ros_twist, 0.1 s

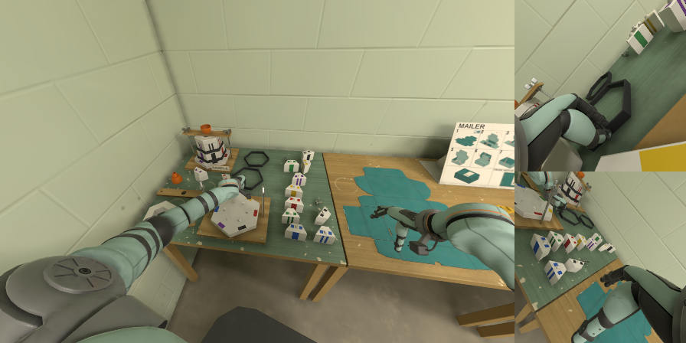R 471 -184 203, 0 0 -100, 87 50 0, 81, tips 13 -10 103, 18 89 104, 3 90 105. L 620 356 17, 30 7 -95, -93 -22 -30, 1, tips 12 -32 104, 18 -44 106, 3 -46 105. Base. Head 24 38. Camera 108 35 658, 67 32 -67, 40 -92 -3

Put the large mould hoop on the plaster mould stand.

right_twist: {linear: {x: 0.000, y: 0.000, z: 0.000}, angular: {x: 0.00, y: 0.00, z: 0.00}}
right_gripper: {position: 0.081}
right_thumb: {thumb_x: 0.000, thumb_y: 0.000, thumb_z: 0.000}
right_index: {index_x: 0.000, index_y: 0.000, index_z: 0.000}
right_middle: {middle_x: 0.000, middle_y: 0.000, middle_z: 0.000}
left_twist: {linear: {x: 0.002, y: -0.002, z: 0.018}, angular: {x: 0.00, y: 0.00, z: 0.00}}
left_gripper: {position: 0.000}
left_thumb: {thumb_x: 0.000, thumb_y: 0.000, thumb_z: 0.000}
left_index: {index_x: 0.000, index_y: 0.000, index_z: 0.000}
left_middle: {middle_x: 0.000, middle_y: 0.000, middle_z: 0.000}
cmd_vel: {linear: {x: 0.000, y: 0.000}, angular: {z: 0.00}}
head: {pan: 0.00, tilt: 0.00}
